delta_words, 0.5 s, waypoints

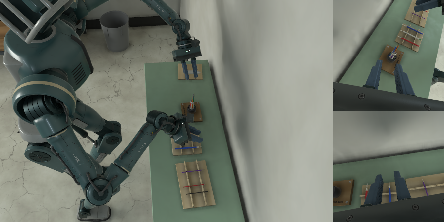R 117 1034 686, 73 67 12, 17 -1 -98, 25. L 102 991 965, 22 75 -62, -94 0 -33, 28. Base. Camera 1154, 0 79 62, 100 0 0

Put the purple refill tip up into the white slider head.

R right 7 down 65 near 97 tipnear 4 cw 2 tipleft 29 L right 0 B500500500
